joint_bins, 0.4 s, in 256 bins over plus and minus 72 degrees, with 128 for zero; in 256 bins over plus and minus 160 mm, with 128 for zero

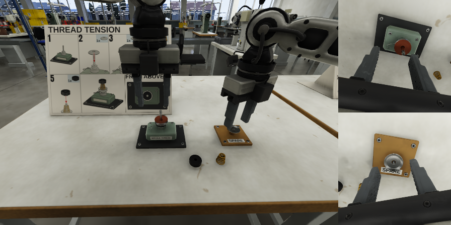R joints 106 29 -89 90 -76 99 -152, 456 -105 57, 0 0 -100, 57 -82 0, 49. L joints 136 27 -116 96 130 -86 69, 412 109 116, 0 1 -100, 21 -98 -1, 49. Torso joints 237. Base. Head 11 33. Camera 127 16 279, 82 16 -55, 19 -98 0

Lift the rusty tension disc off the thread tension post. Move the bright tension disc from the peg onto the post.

128 128 128 128 128 128 128 114 126 124 128 127 128 130 130 113 128 128 128 128 128 128
